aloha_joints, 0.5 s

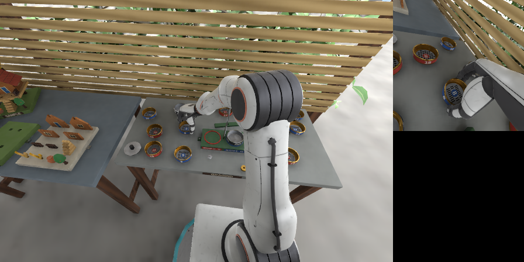R joints -20 29 107 55 23 -79, 621 303 29, -6 8 -99, 76 65 0, 84, tips 22 14 176, 34 119 178, 9 119 178, -14 57 91, -30 56 82. Torso joints 475. Base. Camera 18 167 736, 63 8 -77, 12 -99 0
[-0.349, 0.511, 1.861, 0.960, 0.394, -1.371, 0.62, 0.022, 0.014, 0.176, 0.034, 0.119, 0.178, 0.009, 0.119, 0.178, -0.014, 0.057, 0.091, -0.030, 0.056, 0.082, 0.475, 0.000, 0.000, 0.000]

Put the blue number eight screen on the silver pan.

[-0.327, 0.458, 1.853, 0.820, 0.448, -1.266, 0.50, 0.023, 0.044, 0.173, 0.033, 0.103, 0.177, 0.008, 0.104, 0.176, -0.014, 0.058, 0.084, -0.030, 0.057, 0.076, 0.475, 0.000, 0.000, 0.001]
